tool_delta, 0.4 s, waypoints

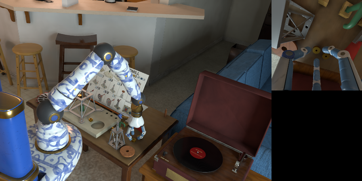R 71 960 1127, 0 100 1, 70 0 71, 38, tips 0 -27 147, 23 14 147, -23 13 147. Base. Camera 1009, 4 51 86, 100 -8 0

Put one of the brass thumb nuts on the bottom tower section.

R499499517500499479501t500500501i500500500m500500500
